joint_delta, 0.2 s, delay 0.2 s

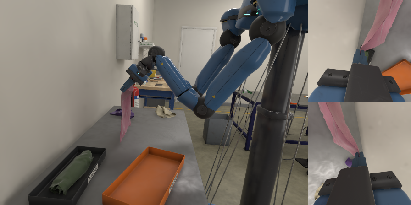R joints -7 22 118 -5 -101 -85, 622 -165 297, 64 0 -77, 77 0 64, 2. L joints -20 24 114 -14 -99 -77, 623 69 297, 65 0 -76, -76 0 -65, 2. Torso joints 756. Base. Camera 417 973 469, 6 -97 -24, -100 -8 5

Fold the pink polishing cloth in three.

R494431524497545507498 L489435522494540518503 B500500500
